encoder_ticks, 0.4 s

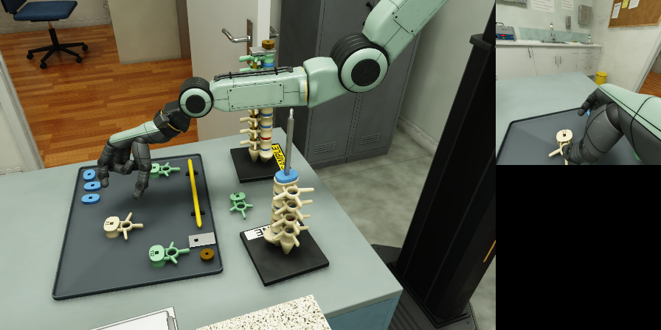R joints 14 28 58 6 -37 36, 812 -119 116, 37 36 -86, 74 -67 4, 44, tips 20 12 149, 20 100 150, 8 52 90, -14 48 80. Torso joints 768. Base. Camera 766 610 686, -26 -75 -60, -95 32 0
2203,2366,2705,2112,1622,2455,44,20,12,149,20,100,150,8,52,90,-14,48,80,768,0,0,2048

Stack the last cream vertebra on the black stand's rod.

2202,2363,2726,2109,1605,2458,45,20,12,149,20,99,150,8,52,90,-14,48,80,726,0,0,2048
